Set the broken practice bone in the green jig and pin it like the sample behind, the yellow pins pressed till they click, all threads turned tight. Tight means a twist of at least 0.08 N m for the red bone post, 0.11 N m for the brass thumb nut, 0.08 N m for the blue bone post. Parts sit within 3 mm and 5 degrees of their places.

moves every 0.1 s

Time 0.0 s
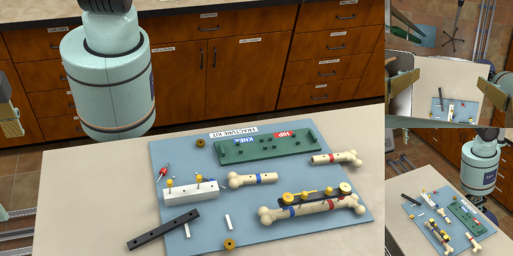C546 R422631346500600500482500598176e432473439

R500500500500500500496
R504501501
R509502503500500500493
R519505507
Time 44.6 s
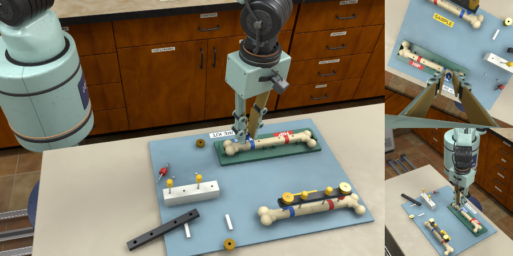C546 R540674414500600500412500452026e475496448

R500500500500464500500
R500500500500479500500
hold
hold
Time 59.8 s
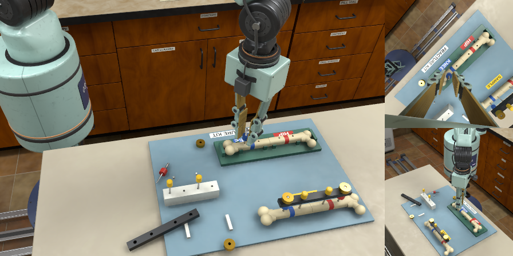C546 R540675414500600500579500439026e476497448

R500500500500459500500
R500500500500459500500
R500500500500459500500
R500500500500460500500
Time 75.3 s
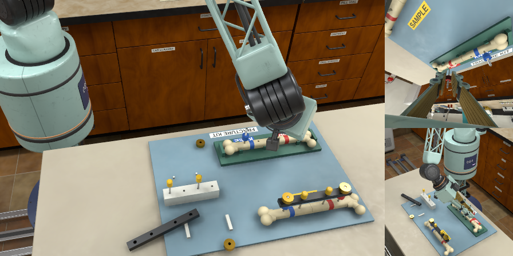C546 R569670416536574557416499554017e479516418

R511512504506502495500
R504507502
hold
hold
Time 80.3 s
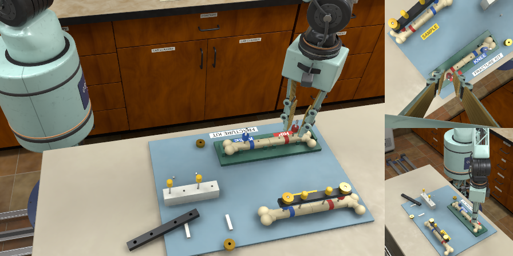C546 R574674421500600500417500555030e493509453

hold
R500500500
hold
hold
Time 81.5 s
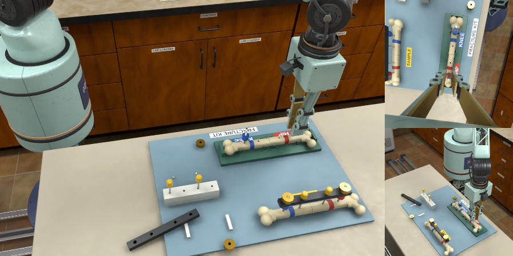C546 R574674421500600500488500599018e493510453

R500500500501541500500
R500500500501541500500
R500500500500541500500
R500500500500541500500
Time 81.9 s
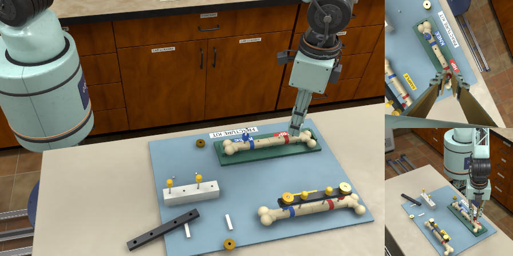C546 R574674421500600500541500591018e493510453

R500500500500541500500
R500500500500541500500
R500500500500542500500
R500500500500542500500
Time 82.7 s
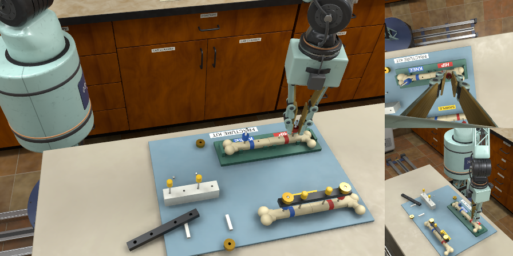C546 R574674421500600500599500483018e493510453

R500500500500541500500
R500500500500541500500
R500500500500541499500
R500500500500541499500
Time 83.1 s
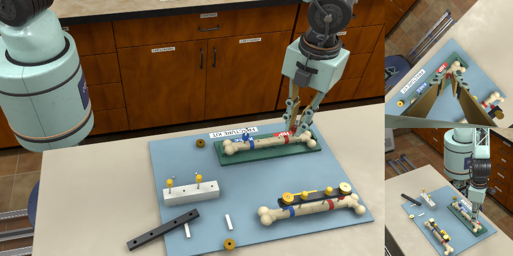C546 R574674421500600500576500435018e493510453

R500500500500541500500
R500500500500541500500
R500500500500541500500
R500500500500541500500
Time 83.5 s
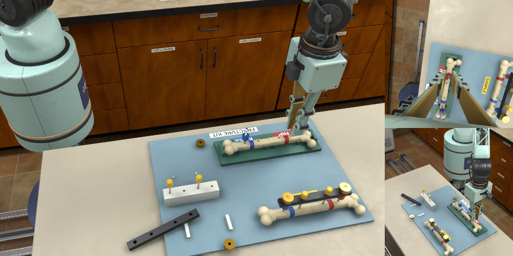C546 R574674421500600500516500401018e493510453

R500500500500538500510
R500500500500524500508
R500500500500509500500
hold
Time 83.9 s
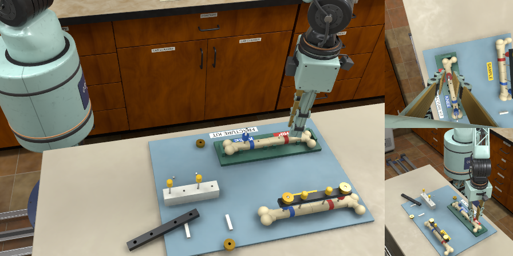C546 R574674421500600500486500401026e493510453

R500500500500497500500
R500500500500482500500
R500500500500467500500
R500500501500459500500
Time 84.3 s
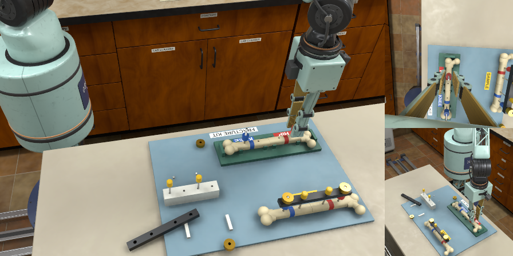C546 R574674421500600500519500402026e493510453

R500500500500458500500
R500500500500459500500
R500500500500459500500
R500499500500459500500
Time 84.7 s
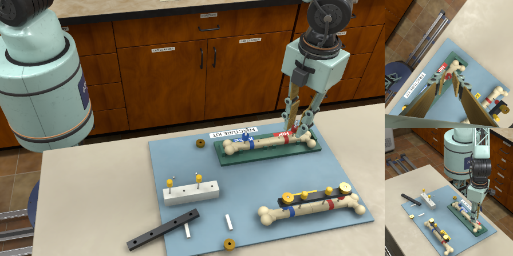C546 R574674421500600500573500432026e493510453

R500499500500459500500
R500500500500459500500
R500500500500459500500
R500500500500459500500
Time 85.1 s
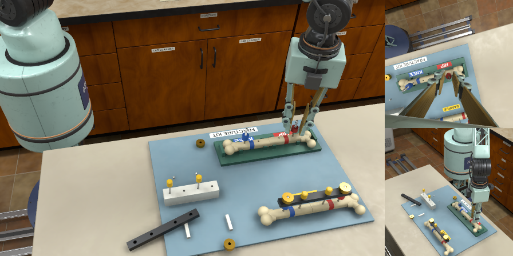C546 R574674421500600500599500486026e493510453

R500500500500459500500
R500500500500459500500
R500500500500459500500
R500500500500459500500
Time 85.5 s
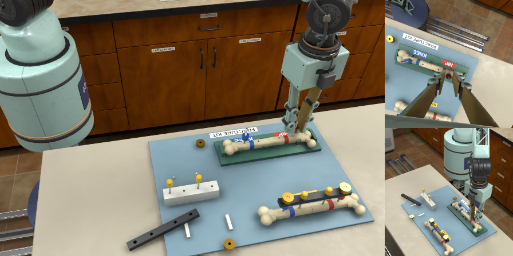C546 R574674421501600500592500539026e493510453

R500500500500459500500
R500500500500459501500
R500500500500459501500
R500500500500459500500
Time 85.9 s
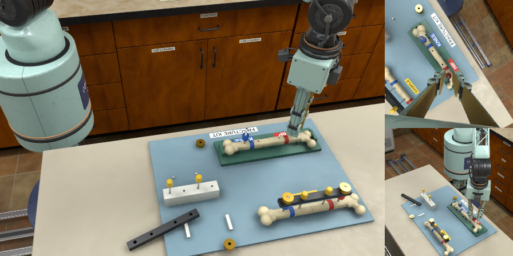C546 R574674421500600500545500589026e493510453

R500500500500459500500
R500500500500459500500
R500501500500459500500
R500500500500459500500
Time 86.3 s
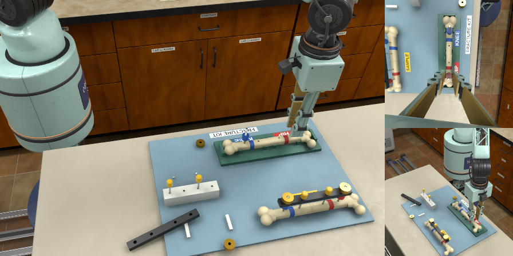C546 R574674421500600500485500599026e493510453

R500500500500459500500
R500500500500459500500
R500500500500459500500
R500500500500459500500
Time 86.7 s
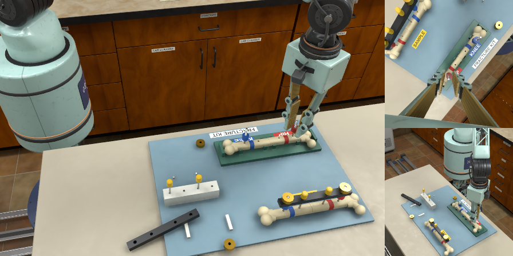C546 R574674421500600500431500572026e493510453

R500500500500459500500
R500500500500459500500
R500500500500459500500
R500500500500459500500
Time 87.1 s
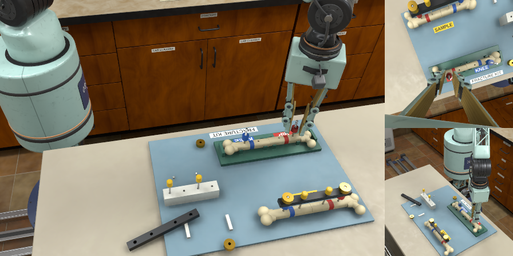C546 R574674421500600500403500526026e493510453

R500500500500459500500
R500500500500459500500
R500500500500459500500
R500500500500459500500
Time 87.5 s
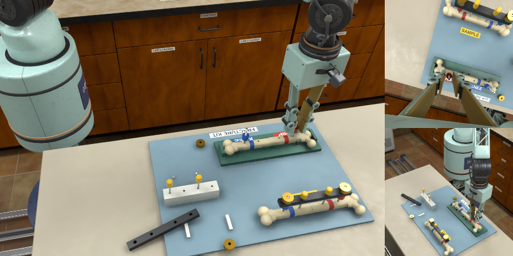C546 R574674421500600500409500458026e493510453

R500500500500459500500
R500500500500459500500
R500500500500468500500
R500500500500485500500
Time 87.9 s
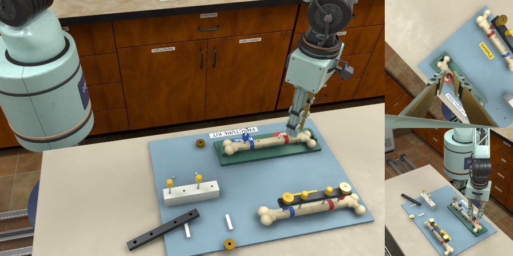C546 R574674421500600500442500419026e493510453

hold
hold
R500500500500500500484
hold
hold
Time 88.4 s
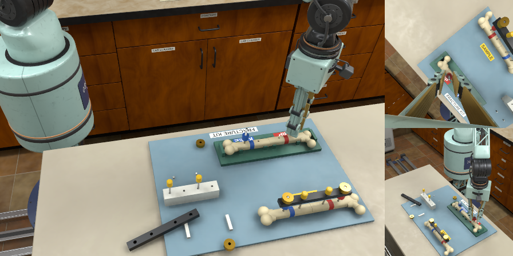C546 R574674421500600500443500418021e493510453

hold
hold
hold
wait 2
R500500500500517500500
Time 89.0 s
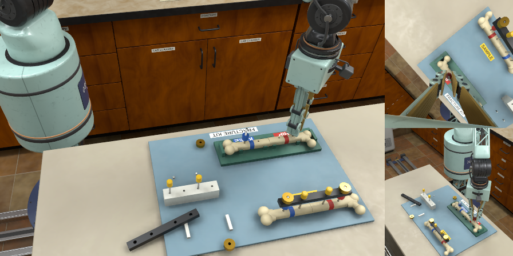C546 R574674421500600500440500420017e493510453

R500500500500535500500
R500500500500541500500
R500500500500541500500
R500500500500541500500
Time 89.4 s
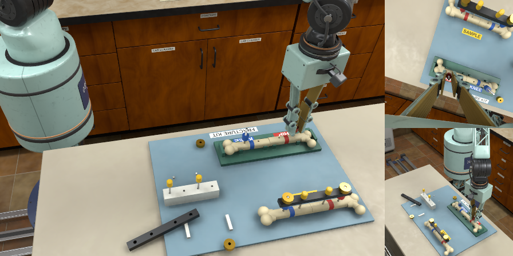C546 R574674421500600500405500469017e493510453

R500500500500541500500
R500500500500541500500
R500500500500541500500
R500500500500541500500
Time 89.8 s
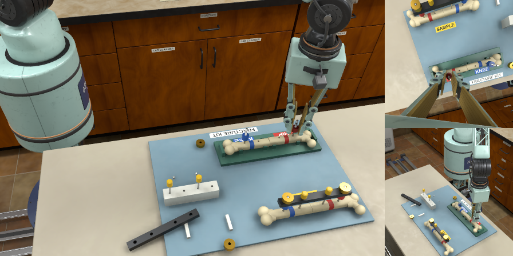C546 R574674421500600500404500529017e493510453

R500500500500541500500
R500500500500541500500
R500500500500541500500
R500499500501541500500
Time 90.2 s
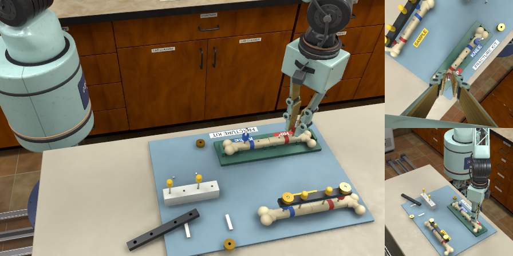C546 R574674421500600500433500574017e493510453

R500499500501541500500
R500500500500541500500
R500500500500541500500
R500500500500541500500
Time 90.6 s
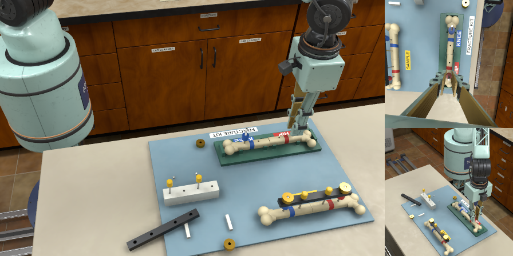C546 R574674421500600500488500599017e493510453

R500500500500541500500
R500500500500541500500
R500500500500541500500
R500499500500542500500
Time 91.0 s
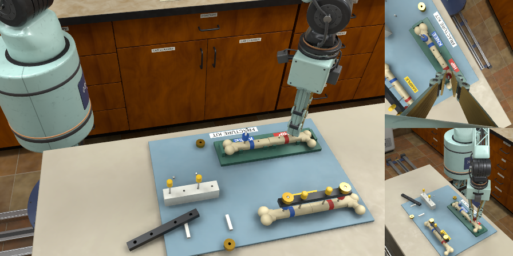C546 R574674421500600500555500584017e493510453

R500499500500541500500
R500500500500541500500
R500500500500541500500
R500500500500541500500
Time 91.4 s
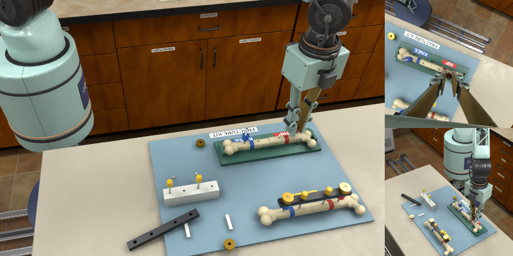C546 R574674421500600500593500536017e493510453

R500500500500541500500
R500500500500541500500
R500500500500541500500
R500499500500541499500
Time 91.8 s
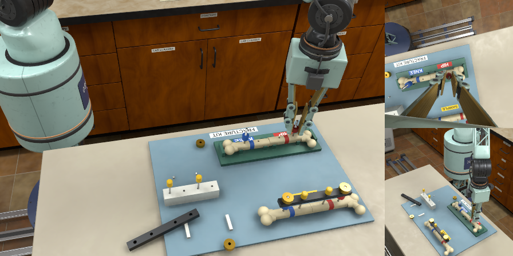C546 R574674421500600500599500483017e493510453

R500500500500541499500
R500499500500541500500
R500500500501541500500
R500500500500541500500
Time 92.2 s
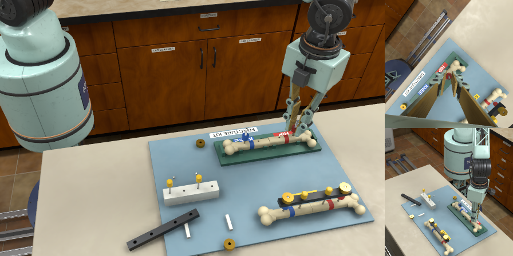C546 R574674421500600500565500424017e493510453

R500500500500541500500
R500500501500541500500
R500500500500541500500
R500500500500541500500
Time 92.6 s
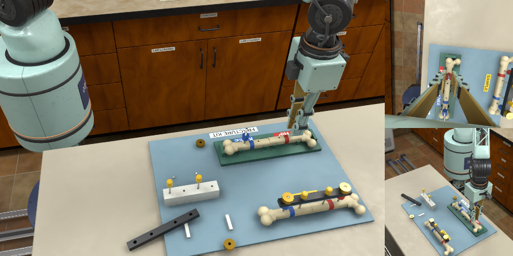C546 R574674421500600500509500400017e493510453

R500499500500532500510
R500500500500516500509
hold
R500500500
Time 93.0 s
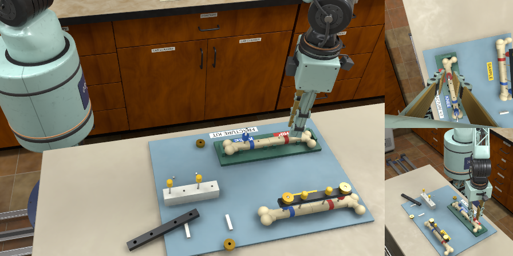C546 R574674421500600500486500401027e493510453

R500500500500490500500
R500500500500474500500
R500500500500462500500
R500500500500459500500
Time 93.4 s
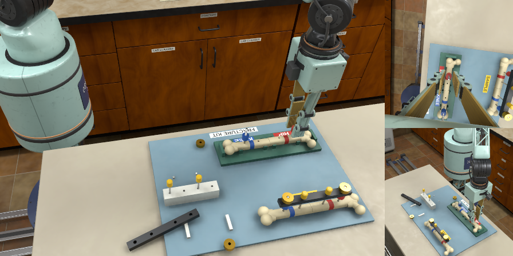C546 R574674421500600500527500404027e493510453

R500500500500458500500
R500500500500458500500
R500500500500459500500
R500499500500459500500
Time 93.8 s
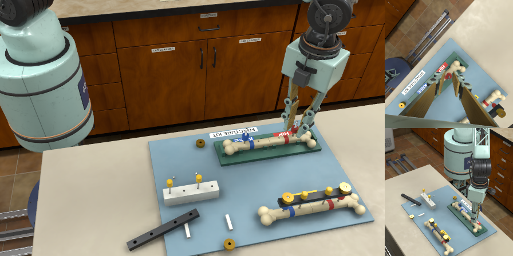C546 R574674421500600500573500432027e493510453

R500500500500459500500
R500500500500459500500
R500500500500459500500
R500500500500459500500
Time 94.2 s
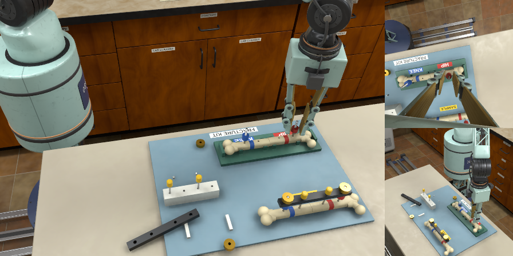C546 R574674421500600500600500494027e493510453

R500500500500459500500
R500500500500459500500
R500500500500459500500
R500500500500459500500
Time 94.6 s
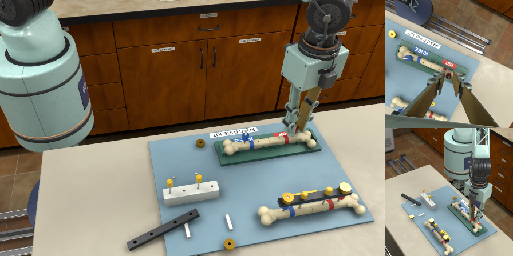C546 R574674421500600500585500553027e493510453

R500500500500459500500
R500500500500459500500
R500500500500459500500
R500500500500459500500
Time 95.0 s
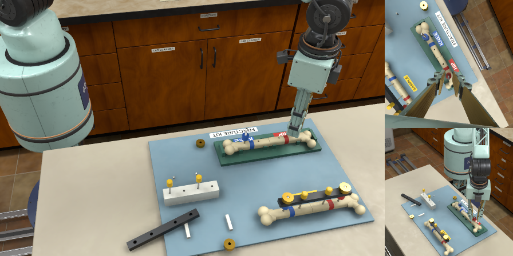C546 R574674421501600500538500592027e493510453

R500500500500459500500
R500500500500459500500
R500500500500459500500
R500500500500459500500
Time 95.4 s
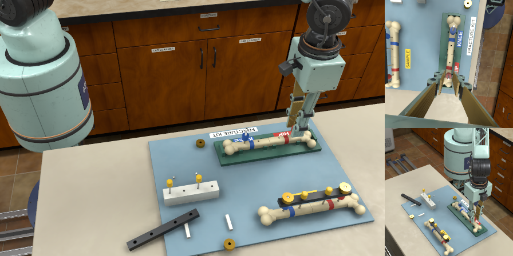C546 R574674421500600501478500597027e493510453

R500500500499459500500
R500500499499459500500
R500500500500459500500
R500500500500459500500
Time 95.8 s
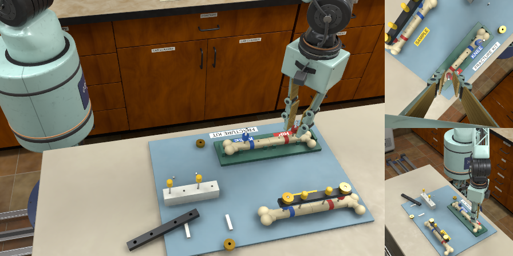C546 R574674421500600500425500566027e493510453

R500500500500459500500
R500500500500459500500
R500500500500459500500
R500500500500459500500
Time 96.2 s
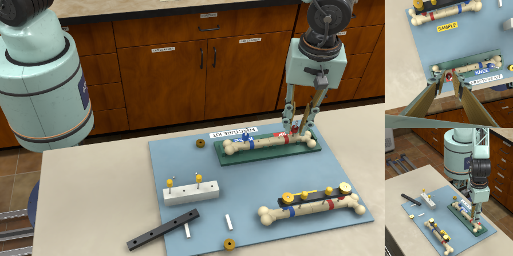C546 R574674421500600500401500510027e493510453

R500500500500459500500
R500500500500459500500
R500500500500459500500
R500500500500459500500
